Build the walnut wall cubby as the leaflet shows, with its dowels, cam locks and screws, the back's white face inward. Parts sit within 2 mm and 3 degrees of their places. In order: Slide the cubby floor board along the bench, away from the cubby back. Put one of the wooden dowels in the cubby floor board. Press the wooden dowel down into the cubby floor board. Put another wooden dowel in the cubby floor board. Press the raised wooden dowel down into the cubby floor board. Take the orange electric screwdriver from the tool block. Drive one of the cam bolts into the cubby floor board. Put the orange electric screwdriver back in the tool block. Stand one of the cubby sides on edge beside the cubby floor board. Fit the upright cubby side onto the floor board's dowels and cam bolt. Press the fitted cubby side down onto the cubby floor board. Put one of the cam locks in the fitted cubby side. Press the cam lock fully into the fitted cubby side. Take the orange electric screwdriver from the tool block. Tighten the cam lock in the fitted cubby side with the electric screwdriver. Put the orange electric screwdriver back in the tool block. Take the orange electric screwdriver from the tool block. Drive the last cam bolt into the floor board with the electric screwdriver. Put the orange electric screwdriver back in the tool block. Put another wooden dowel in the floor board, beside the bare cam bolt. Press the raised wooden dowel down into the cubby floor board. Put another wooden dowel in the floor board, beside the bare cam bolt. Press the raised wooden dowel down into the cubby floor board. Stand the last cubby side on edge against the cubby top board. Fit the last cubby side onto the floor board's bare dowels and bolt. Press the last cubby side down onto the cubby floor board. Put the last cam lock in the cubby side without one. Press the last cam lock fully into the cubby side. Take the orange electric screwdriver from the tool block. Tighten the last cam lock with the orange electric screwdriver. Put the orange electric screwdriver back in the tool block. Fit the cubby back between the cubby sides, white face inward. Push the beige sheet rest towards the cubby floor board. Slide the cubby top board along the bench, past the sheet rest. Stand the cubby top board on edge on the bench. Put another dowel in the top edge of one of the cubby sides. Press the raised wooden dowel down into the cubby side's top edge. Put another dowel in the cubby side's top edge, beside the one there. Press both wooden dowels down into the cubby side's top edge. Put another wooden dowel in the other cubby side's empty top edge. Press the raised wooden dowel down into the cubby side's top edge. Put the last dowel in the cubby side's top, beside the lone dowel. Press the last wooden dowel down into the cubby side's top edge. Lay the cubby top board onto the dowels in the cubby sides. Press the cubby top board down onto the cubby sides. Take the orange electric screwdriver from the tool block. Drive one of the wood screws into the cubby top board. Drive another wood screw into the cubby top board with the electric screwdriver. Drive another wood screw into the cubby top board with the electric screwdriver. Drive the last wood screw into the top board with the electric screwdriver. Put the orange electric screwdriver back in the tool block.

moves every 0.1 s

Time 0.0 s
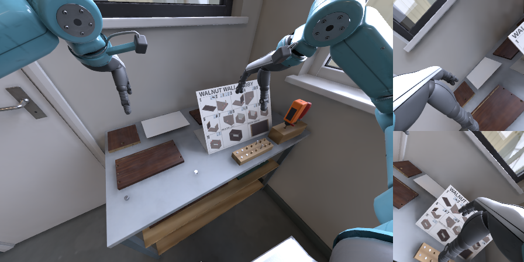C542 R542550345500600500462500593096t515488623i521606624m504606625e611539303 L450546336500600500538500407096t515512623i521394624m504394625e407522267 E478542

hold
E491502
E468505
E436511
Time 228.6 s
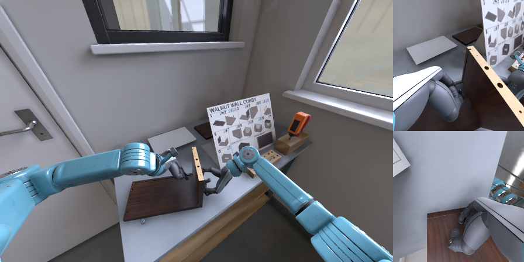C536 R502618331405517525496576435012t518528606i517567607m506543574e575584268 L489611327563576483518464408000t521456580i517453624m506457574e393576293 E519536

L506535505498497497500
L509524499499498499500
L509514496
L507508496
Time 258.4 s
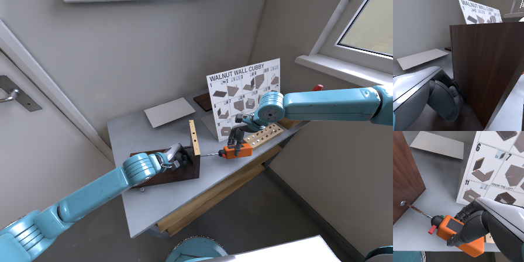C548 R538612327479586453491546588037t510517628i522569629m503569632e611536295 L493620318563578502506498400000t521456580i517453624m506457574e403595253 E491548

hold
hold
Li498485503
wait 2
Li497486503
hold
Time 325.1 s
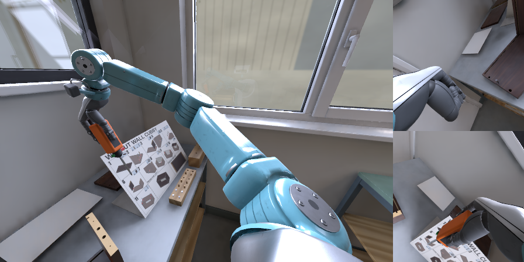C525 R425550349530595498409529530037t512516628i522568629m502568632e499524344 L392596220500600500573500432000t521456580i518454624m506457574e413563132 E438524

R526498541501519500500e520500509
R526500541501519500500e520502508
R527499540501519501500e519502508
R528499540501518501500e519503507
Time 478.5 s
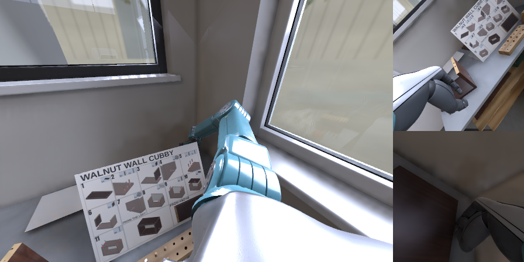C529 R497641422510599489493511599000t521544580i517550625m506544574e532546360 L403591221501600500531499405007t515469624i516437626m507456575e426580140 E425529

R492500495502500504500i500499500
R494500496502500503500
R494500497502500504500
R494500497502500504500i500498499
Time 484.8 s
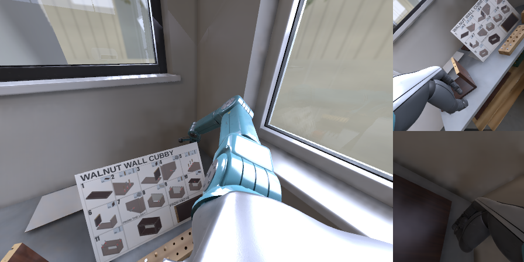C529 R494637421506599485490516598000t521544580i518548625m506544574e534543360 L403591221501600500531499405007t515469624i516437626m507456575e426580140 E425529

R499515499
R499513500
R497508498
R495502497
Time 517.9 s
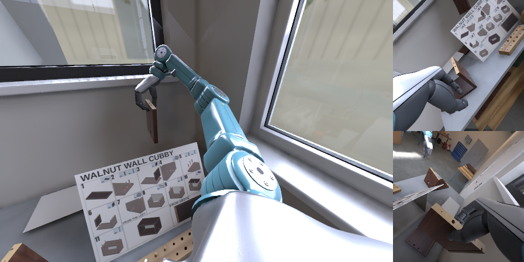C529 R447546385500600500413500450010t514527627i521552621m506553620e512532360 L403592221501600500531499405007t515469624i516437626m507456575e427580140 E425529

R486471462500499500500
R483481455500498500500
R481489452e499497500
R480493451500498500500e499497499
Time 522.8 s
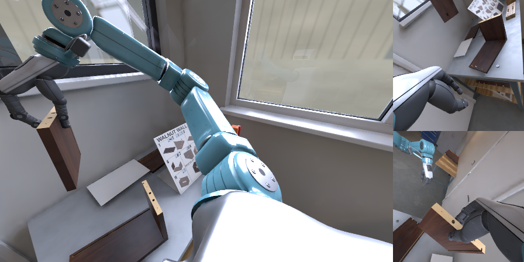C529 R420532315500600500418500443010t514527627i521552621m506553620e494521354 L403591221501600500531499405007t515469624i516437626m507456575e426580140 E425529

E521507
E550516
E584527
E614536
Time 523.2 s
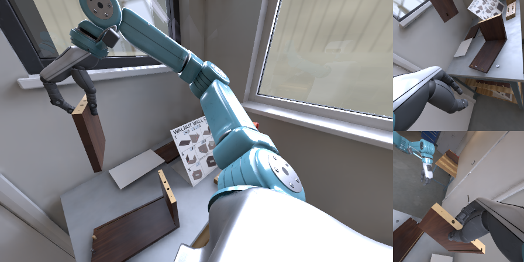C533 R436531328500600500409500458010t514527627i521552621m506553620e516520353 L404590238501600499514499401007t515469624i516437626m507456575e412579154 E435532

E634543
E640545
E633542
E612536
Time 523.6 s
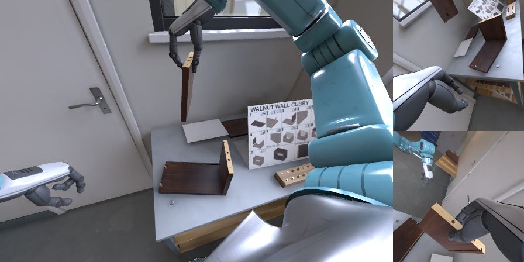C543 R501527349500600500401500515010t514527627i521552621m506553620e582516326 L425586292500600499457499410007t515469624i516437626m507456575e386575216 E468543

E580525
hold
hold
hold
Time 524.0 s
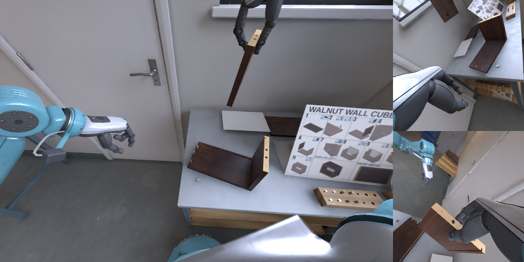C548 R533525345500600500409500541010t514527627i521552621m506553620e605515301 L445584311500600499435499424007t515469624i516437626m507456575e387574249 E484548

hold
hold
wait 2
R495507499
R489517498500500499500
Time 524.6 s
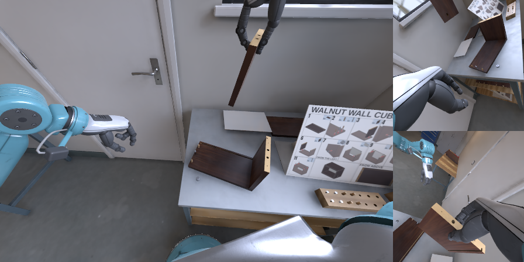C548 R533526345500600500409500542010t514527627i521552621m506553620e605515301 L445584311500600499434499425007t515469624i516437626m507456575e387574250 E484548

R482529496499499498500
R477536495
R473541495499499499500
R472543495499499498500e493509509
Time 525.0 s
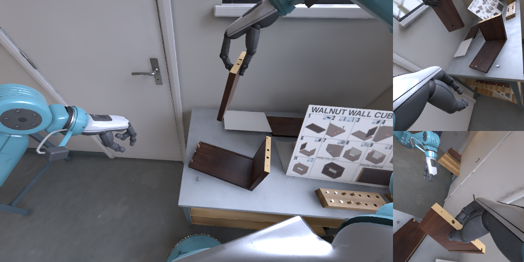C548 R524541343502600499409502541010t514527627i521552621m506553620e604519304 L445584311500600499434499425007t515469624i516437626m507456575e387573250 E484548

R472545494499498498500e490507510
R472544494499498498500e489509511
R472544494e487510512
R472544495499499499500e484509513
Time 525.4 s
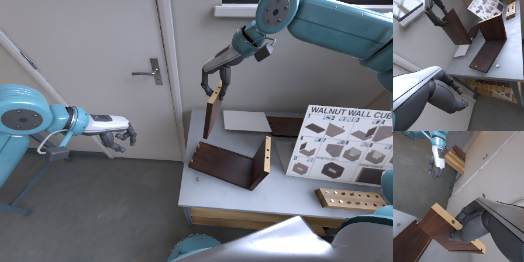C548 R513560341505600497408506539010t514527627i521552621m506553620e599523308 L445585311500600499434499425007t515469624i516437626m507456575e387574250 E484548

R472544494499499498500
R472544494499499498500
R474541495499499499500
R478539495499499499500
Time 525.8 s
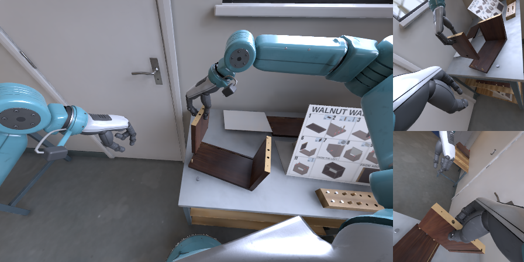C548 R502576338508600496408509537010t514527627i521552621m506553620e590527314 L445584311500600499434499425007t515469624i516437626m507456575e387573250 E484548

R486532497
R493525498
R498516500
R499510500
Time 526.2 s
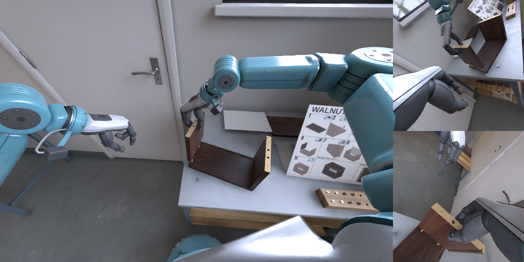C548 R497590337509599495407510536010t514527627i521552621m506553620e586532317 L445584311500600499434499425007t515469624i516437626m507456575e387573250 E484548

hold
R500501500
hold
hold
hold
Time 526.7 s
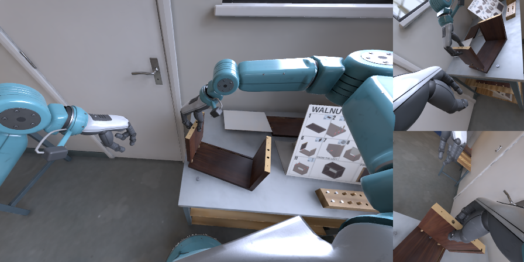C548 R497591337509600495407510536010t514527627i521552621m506553620e586533317 L445584311500600499434499425007t515469624i516437626m507456575e387573250 E484548

R501502500
R501504499499500499500
R501503499
hold
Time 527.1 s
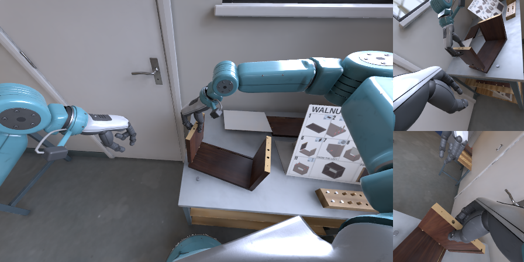C548 R498592337510599494407511536010t514527627i521552621m506553620e586534317 L445584311500600499434499425007t515469624i516437626m507456575e387573250 E484548

R500500500
hold
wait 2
R500502500
R500505500e499499500
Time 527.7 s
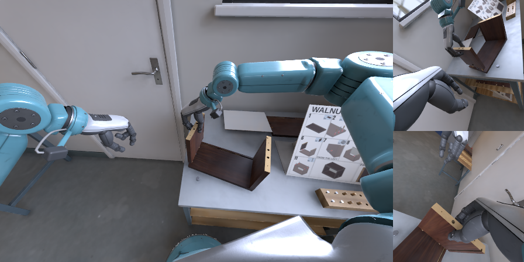C548 R498593337509599495407511536010t514527627i521552621m506553620e586534317 L445584311500600499434499425007t515469624i516437626m507456575e387573250 E484548

R500507500
R499507500
R500508500
R500508500
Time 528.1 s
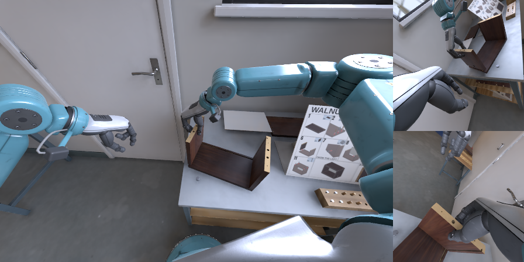C548 R497596337509599495407511536010t514527627i521552621m506552620e585535317 L445584311500600499434499425007t515469624i516437626m507456575e387574250 E484548

R501509500
R501511500500500500500
hold
R502509500
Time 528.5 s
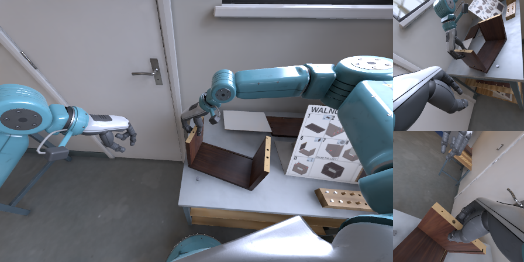C548 R497598337509600495407510536010t514526627i521551620m506552619e585536318 L445584311500600499434499425007t515469624i516437626m507456575e387574250 E484548

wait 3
R501505500t500513497i500496498m500495497
R500501500500500500500t500501500i500499500m500499500
R500500500t500499500i500501500m500501500
Rt500499499i500502500m500502500
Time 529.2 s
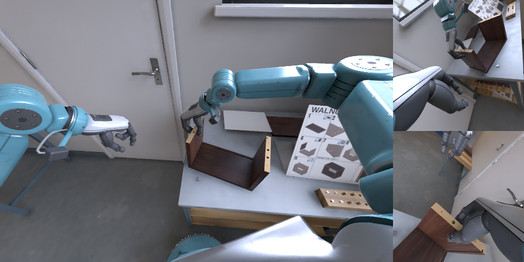C548 R497597337509600495407510536013t514524627i521551620m506552619e585536317 L445584311500600499434499425007t515469624i516437626m507456575e387574250 E484548

Rt500499499i500503500m500503500
Rt500498500i500503501m500503501
Rt500493498i500513503m500512503
Rt501494498i500518504m499517504
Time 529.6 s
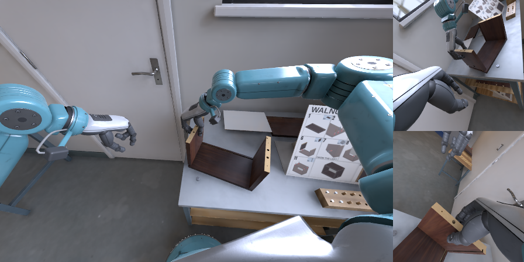C548 R497597337509600495407510536021t514521626i521557622m506557620e586536317 L445584311500600499434499425007t515469624i516437626m507456575e387573250 E484548

Rt501498498i500516503m499514504
Rt501501500i500508502m498507503
Rt500503500i500502501m499503502
Lt514494500i500492501m499500502
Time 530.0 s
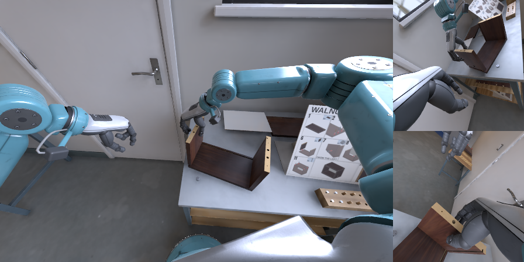C548 R497597337509600495407510536038t515519625i521573625m505571625e586536317 L445584311500600499434499425007t515469624i516437626m507456575e387573250 E484548

Lt538478491i500461498m498488532
Rt500501500 Lt548460476i504437485m496445551
Lt534448462i509436474m497401528
Lt504446456m500404493
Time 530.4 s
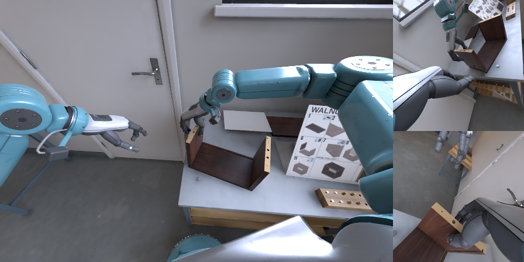C548 R497597337509600495407510536036t515521625i521572625m505572625e586536317 L445584311500600499434499425027t566432603i519377614m503403627e387574250 E484548

Lt494466470i507484488
Lt489484488i504494494m502489492
Lt494499502i499508507m500506505
Lt495513510i491537523m499543520
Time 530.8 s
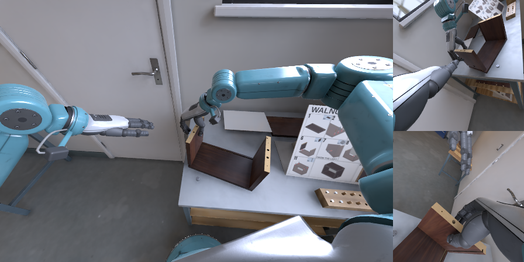C548 R497597337509600495407510536036t515521625i521572625m505572625e586536317 L445584311500600499434499425026t560398575i526362602m504353609e387573250 E484548

Lt489527513i490570526m500587502
Lt476539508i495578513m502592465
Lt464542495i500551502m503557449
Lt470541494i502528496
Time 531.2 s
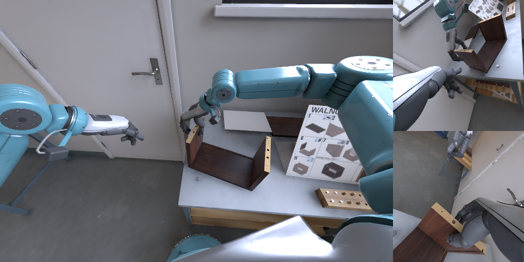C548 R497597337509600495407510536036t515521625i521572625m505572625e586536317 L445584311500600499434499425000t551413590i515438628m506454587e387573250 E484548

Lt473541491i500510498
Lt474541491i500508498
Lt477538493i499509498
Lt477540500i498502499m500500503
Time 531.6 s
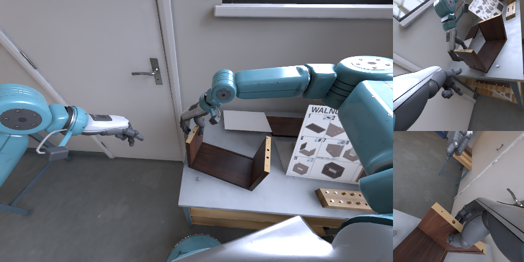C548 R497597337509600495407510536036t515521625i521572625m505572625e586536317 L445584311500600499434499425000t551413590i515439628m506456575e387573250 E484548

Lt476547519i497483501m499495522
Lt475565531i498467499m498472544
Lt473587536i501462495m497449543
Lt465604538i503473495m498449526
